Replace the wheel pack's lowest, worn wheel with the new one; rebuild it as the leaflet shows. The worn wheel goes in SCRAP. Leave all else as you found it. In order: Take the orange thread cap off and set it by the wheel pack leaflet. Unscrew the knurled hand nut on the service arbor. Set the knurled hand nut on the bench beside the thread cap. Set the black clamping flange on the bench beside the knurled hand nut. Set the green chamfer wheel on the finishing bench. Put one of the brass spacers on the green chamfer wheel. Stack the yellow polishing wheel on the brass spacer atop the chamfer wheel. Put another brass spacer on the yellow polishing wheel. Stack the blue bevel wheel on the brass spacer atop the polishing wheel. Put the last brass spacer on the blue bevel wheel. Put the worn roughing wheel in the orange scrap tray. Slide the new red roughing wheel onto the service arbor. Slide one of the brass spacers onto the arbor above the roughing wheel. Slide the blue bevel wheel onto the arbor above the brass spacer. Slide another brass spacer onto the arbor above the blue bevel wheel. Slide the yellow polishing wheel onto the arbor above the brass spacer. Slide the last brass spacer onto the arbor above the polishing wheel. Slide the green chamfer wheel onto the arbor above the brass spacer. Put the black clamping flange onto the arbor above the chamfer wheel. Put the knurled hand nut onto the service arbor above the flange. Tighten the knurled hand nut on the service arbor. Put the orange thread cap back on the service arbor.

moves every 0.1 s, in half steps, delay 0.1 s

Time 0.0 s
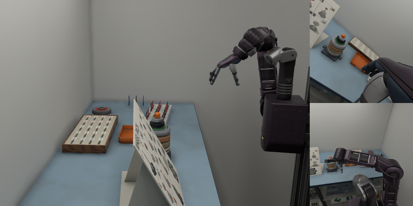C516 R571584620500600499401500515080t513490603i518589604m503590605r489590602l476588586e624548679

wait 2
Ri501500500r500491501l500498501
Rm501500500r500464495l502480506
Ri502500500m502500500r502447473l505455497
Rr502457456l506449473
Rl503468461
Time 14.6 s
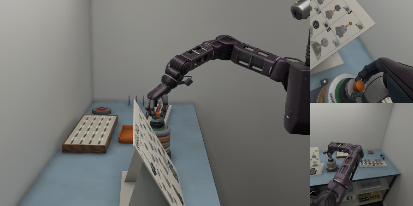C516 R505608589500600500410500456014t513525603i520551605m505552605r492534554l482533549e575552645

Rm499487494r500500498l501501498
Rt502523491i497486495m499486494r500500498
R504498497r500500498l500500498
R504494497r500500498l500500498
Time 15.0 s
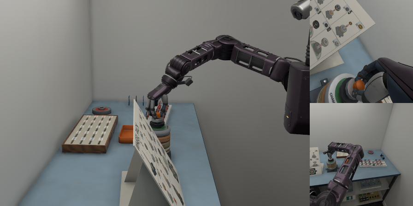C516 R506608589500600500410500456012t513526603i520551605m504551605r492534552l482534547e575552645

R504488497r500500498
R504480497
R504474497r500500498l500500498
R505480498
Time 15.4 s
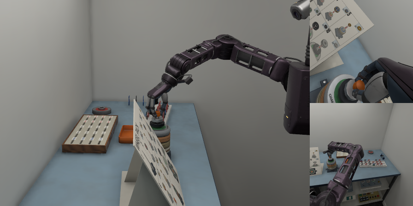C516 R506605589500600500410500456012t513526603i520550605m504551605r492534549l482534544e575551645

R501492498
hold
Ri498486494r500501499l500501499
hold
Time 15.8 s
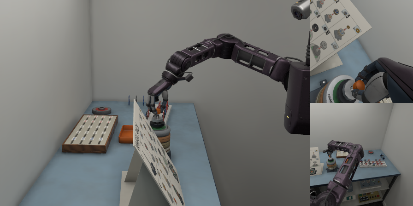C516 R506605589500600500410500456012t513526603i520550605m504551605r492534548l482534543e575551645

R504496497t501520492i498488495m501488495
R504484497t501517494i497490496m501490496r500501499l500501500
R505470494502502501500t500515495i497491496m500491496e506478496
R518460480502508501500t501513496i498492497m499492496r499501500e509464491
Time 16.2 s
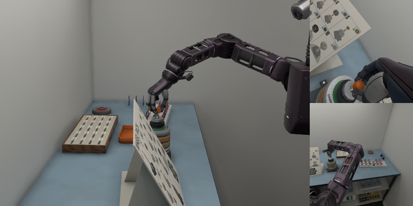C516 R506601589500600500410500457013t512525604i520550605m505551605r492535547l482535543e576549645

R536462461500516500500t501513496i499493497r499501500e510452483
R558474437500528500500t501512497i499494498m500493497e508448473
R575488420500536500500e502446457
R584500409500540500500t502511497m500494498e495448440
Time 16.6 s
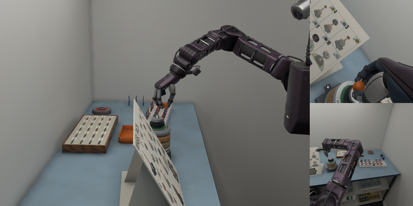C516 R515597579500600500404500472014t512524604i520550605m505551605r491536547l481535543e577540639

R587510408500542500500e488454426
R580530414498540499500i498495499e479470417
R570554425498534499500e471492416
R549586448498524499500t501510497e462522429
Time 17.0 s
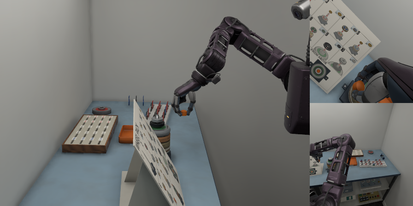C516 R530602563499600500400499497014t513524604i520550605m505551605r491536547l481535543e573533625

R528606469500514500500e457548447
R513622486499508497500e455568464
R505624494e458580476
R504618497500500500500
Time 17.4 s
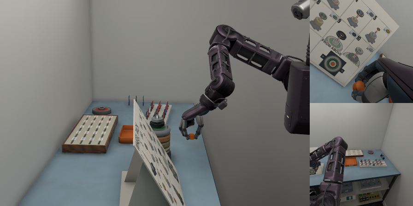C516 R534624559500600500400500504014t513524604i519550606m505551605r491536547l481535543e565545616

R501608498e469598496
R503584499e478586505
R502556501e488560503
R500526500
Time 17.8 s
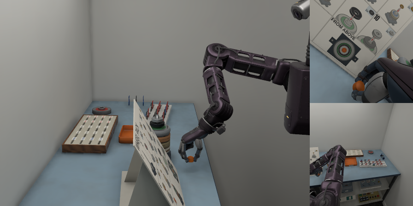C516 R534641560500600500400500504014t513524604i519550606m505551605r491536547l481535543e561560616

R501510498
hold
hold
hold
R504506497
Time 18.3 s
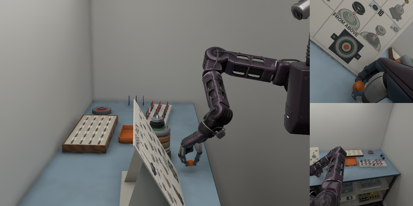C516 R534642559500600500400500503014t513524604i519550606m505551605r491536547l481535543e560561616

R504514495
R502524496
R501530498
R501528498
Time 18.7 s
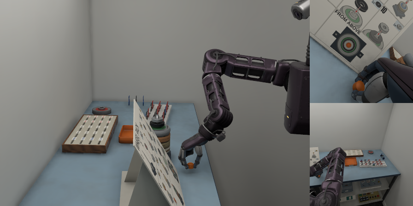C516 R534646559500600501400500504014t513524604i519550606m505551605r491536547l481535543e560565615

R503520499t500508498i500496498m500496498
R501510498t500503499i500499499m500499499
R501504498t500499500i500501500m500501500
R501504498t500497500i499503500m500503500
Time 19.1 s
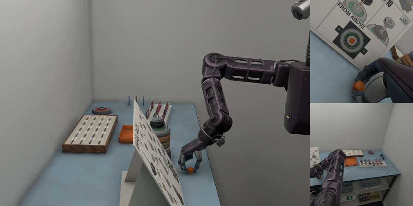C516 R534649559500600500400500503017t513523604i520551605m505553605r491536547l481535543e560567615

Rt500495500i500505500m500505500
Rt500492500i500511500m500510500r500500503l501498502
Rm500507500r500499503l500499502
Rt500498501i500508500r500498506l500499504
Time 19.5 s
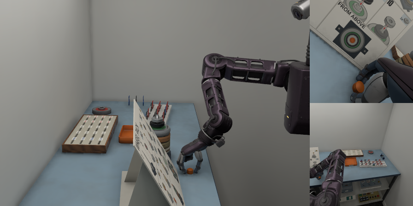C516 R534649559500600500400500503032t513516604i520560605m505561605r491535549l482534544e560568615

Rt500501501i500505500l500499502
Ri500502500r500500503l501498503
R501502498t500502500i500498500r500500502l501499503
R501502498t500502500
R501494498t500503499
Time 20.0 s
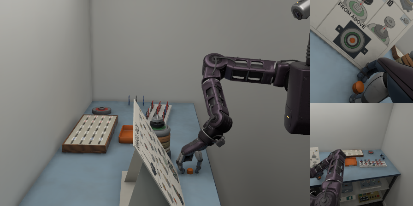C516 R534649559500600500400500503034t512516605i520562605m505561605r491534554l482532549e560568615

R501482498r500500501l500500501e502480501
R501456498e505462504
R503428499t500499500e510440507
R503402499
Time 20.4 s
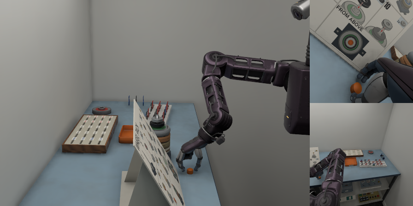C516 R534642559500600500400500504031t513518604i520562605m505561605r491534555l482532550e560561615

R503388499
R501382498e527418517
R501380498e533418515
R496382505500502500500t500499500m500501500e535424519
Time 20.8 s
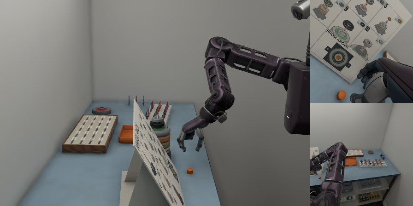C516 R534623559499600500400499504032t513517604i520562605m505561605r491534555l482532550e565546619

R486388516500506500500e536436526
R468404536500510500500t500497500i500502500m500503500e537448530
R448428555500516500500e536454528
R431454572500520500500t500496500i500504500m500504500e527472528
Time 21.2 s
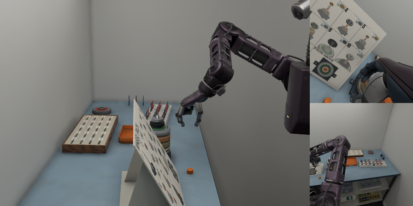C516 R529602565500600500400500510036t512515604i520563605m505564605r491534555l482532550e572535624

R423476581500524500500e513496528
R419492584500524500500t500496500i500504500m500504500e503514528
R422500583502524501500i500503500
R432508570502522501500t500497500i500503500
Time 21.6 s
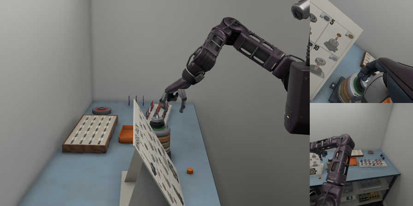C516 R513599581500600500403500525044t512511604i520567605m505568605r491534555l482532550e574536629

R449526553502516501500
R470540532499510502500
R487552514
R496550503
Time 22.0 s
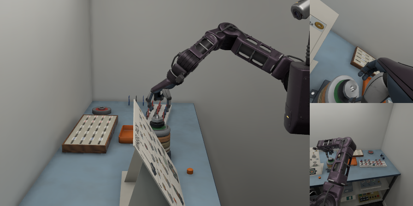C516 R506605589500600499405500533047t512510604i520569605m505569605r491534555l482532550e571541631

R502540496502500501500
R502524496
R504510497
hold
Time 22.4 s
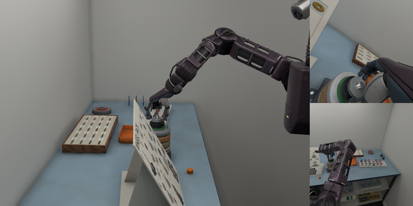C516 R506611589500600500405500533047t512510604i520569605m505569605r491534555l482532550e570545631

hold
hold
Rt500506500i500495500m500495500
hold
Ri500495500m500495500
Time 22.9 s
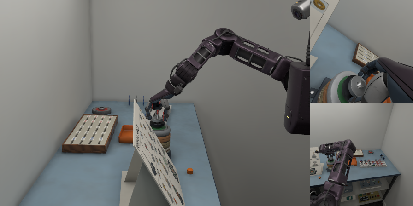C516 R506611589500600500405500533042t512512604i520567605m505566605r491534555l482532550e570545631

Rt500504500i500501500m500495500
Rt500504500i500501500m501500500
Rt501500500i500499500m500499500
Rt501513498i499491499m500492498r500500499l500501499
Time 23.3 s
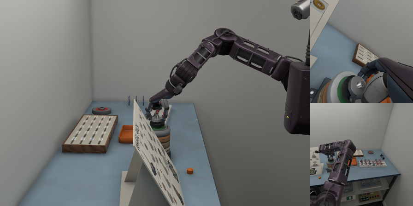C516 R506611589500600500405500533037t513516604i520566605m505565606r491534555l482532550e570544631

Rt502527492i499484497m499484495r500500497l501500498
R502500496500498500500t504536486i498480495m499480492l501500498
R502500496500480500500l501500498e506498511
R503498499500460500500t504536485i498480495m500480492r500500498l501500498
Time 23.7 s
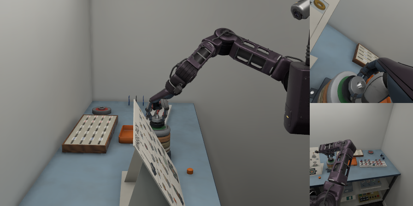C516 R506611589500600500404500529032t513518604i520563605m504563605r491534553l482533548e570544632

R503498499500436500500t503533487i498482495m501481493r500500498
R501498498500420500500t499527491i499485497m501485495r500500498l500500498
R502498496500408500500t496530488i498483496m501484494r500500498l500500498e518524551
R503498495502404501500t494535485i498481495m501482493r500500498
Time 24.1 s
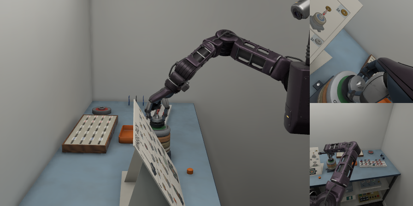C516 R506611590501600500402501482030t521519604i520563605m503561605r492534550l482533545e574547641

R503498495501410503500t492535485r500501498l500501498
R502498496499424502500t492535485r500501498
R501498498499450502500t495533486i498483496
Ri498484496r500501499l500501499
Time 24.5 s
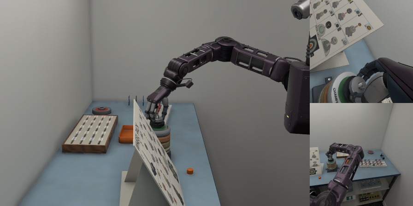C516 R506611589500600499422499437031t513518604i520561605m504562605r492535548l482534543e574556646

R500500500502492501500t500536485i498484496m500480492r500501499
hold
Rr500501499l500501500
hold
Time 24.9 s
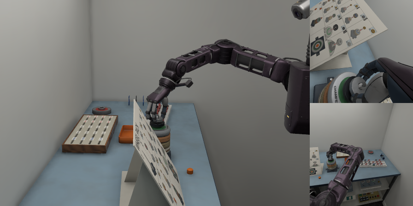C516 R506611589499600499425499434031t511518604i521561605m504563605r492536547l482535543e574557646

Rt501523493i498491498m500487496
Rt500504500i500498500m500498500l500499500
Rt500498500i500502500m500502500r500499500
Rt500497500i500504500m500504500
R500500500t500491499i500508500m500507500r500500501l500500501
Rt500490500i499510500m501509500r500499503l501498502
Rt501494500i499506500m501503500l501499504
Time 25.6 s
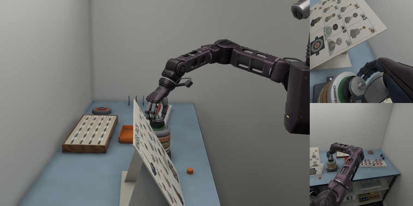C516 R506611589499600500425499434044t511511604i521567605m504568606r492535548l481534543e574557646

Rt501499501i499501500r500499506
Rt501502500i499498500m500498500l500500502
Rl500500503
Rr500500502
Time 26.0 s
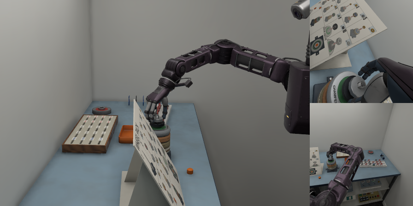C516 R506611589499600500425500434049t512508605i520570605m505570606r492534554l482533547e574556646

hold
Rl500500501
Rr500500501l500500501
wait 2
R488498497500504500500
R478498496500508500500
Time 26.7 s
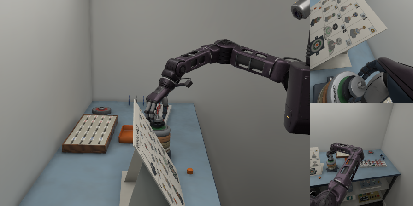C516 R506611589499600500425500434048t513509604i520570605m505570606r492534556l482533550e574557646

R467498496500510500500
R467498496500510500500
R466498493500508500500t499505500
R469498486500508500500t499508501
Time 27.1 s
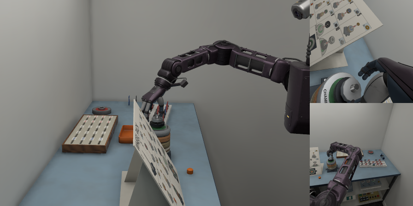C516 R500611589500600500421500439055t513502604i520570605m505570606r492534556l482533550e571558642

R476498476500508500500t500510501
R484498468501510503500t503511501
R496498465501508503500t506512500e491484476
R506498463500508500500t510511500
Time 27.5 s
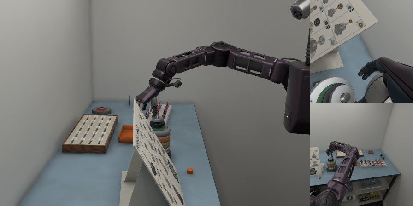C516 R495611587500600500417500444050t504507604i520570605m505570606r492534556l482533550e568557637

R520498467500510500500t512507500
R528498473500510500500t513500501
R535500487500510500500t511494501
R533500500500510500500t507491501
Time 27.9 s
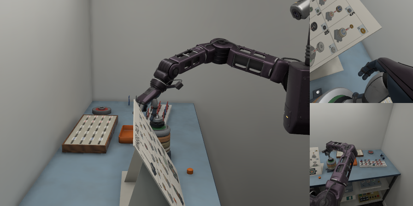C516 R498610581500600500415500448037t514521603i520570605m505570606r492534556l482533550e569553635

R530502512500510500500t504489501
R526502521500508500500t500488501
R518502528500508500500t497488501
R507498532500508500500t496490500e514490518
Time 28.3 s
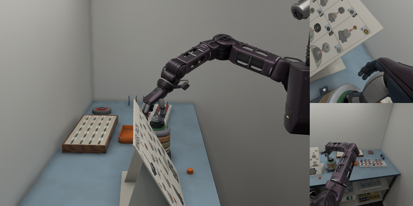C516 R503611583500600500411500453046t521511604i520570605m505570606r492534556l482533550e572550639

R497498530500510500500t495495500
R487498527500510500500t493498500
R477500520500508500500t493501500
R473498511500508500500t494503500
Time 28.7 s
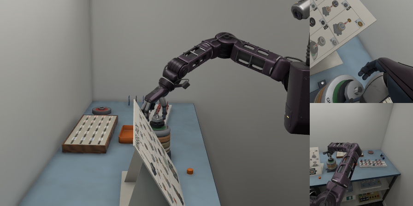C516 R501611590500600500408500460056t516501604i520570605m505570606r492534556l482533550e573550641

R471498500502508501500t494507500
R472498489502508501500t498508500
R477498478500508500500t500509500
R482498472500508500500t503510500
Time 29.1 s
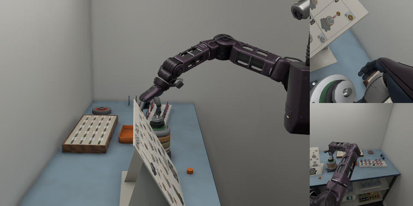C516 R496611591500600500407500464055t507503604i520570605m505570606r492534556l482533550e570551637

R492498465500510500500t506510501
R504498464499510502500t510509501
R516498466499510502500t512506501
R527498471500510500500t515500501e503476488
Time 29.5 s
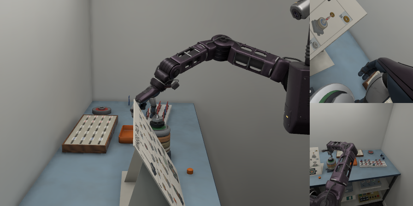C516 R494611586500600500405500469040t503517603i520570605m505570606r492534556l482533550e569550633

R533500480500510500500t514494502e507474494
R536502493500510500500t510489502e510476502
R533502509500508500500t505487501e514482513
R527500517501508498500t500487501
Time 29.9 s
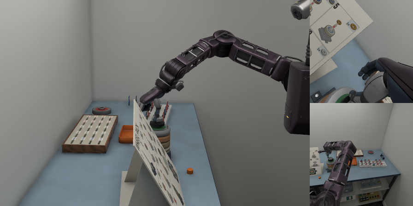C516 R500610583499600500403499475039t521518604i520570605m505570606r492534556l482533550e570545633

R518498524500508500500t498490500
R511498527500510500500t496493500
R501498531500510500500
R491498529500508500500t494499500
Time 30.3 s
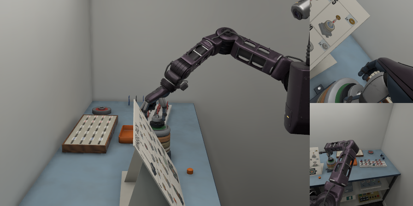C516 R503610588500600500402500481053t519504605i520570605m505570606r492534556l482533550e573544637

R481500522500508500500t493502500
R475500515500508500500t493506500
R472498503502508501500t495507500
R470498493502508501500t497510500
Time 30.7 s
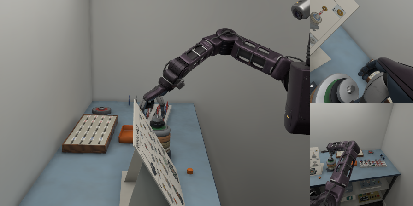C516 R499610593500600500401500487056t512501604i520570605m505570606r492534556l482533550e572546636

R474498481500508500500t500511500
R479498475500510500500t504512500
R489498466500510500500t507511500
R500498462500510500500t510508500e492490470
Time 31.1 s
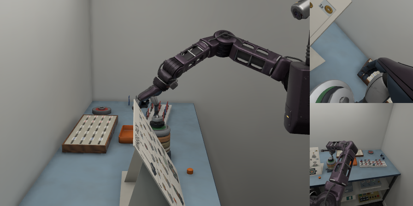C516 R494610591500600500400500493048t504510603i520570605m505570606r492534556l482533550e569547631

R513498462500508500500t512503501e496486476
R523498469500508500500t512497502e501482483
R532500479500510500500t510491502e505488498
R535502492500510500500t507488502e507492508
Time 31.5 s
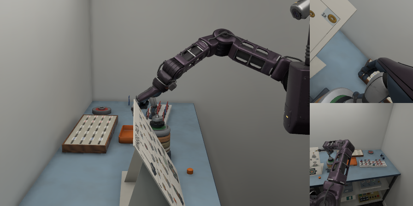C516 R496610585500600500400500499035t516522603i520570605m505570606r492534556l482533550e569544628

R534502503500508500500t503485501e509498519
R531500514500508500500t498485501e511498525
R524500524500508500500t496487500
R515500529500510500500t495490500
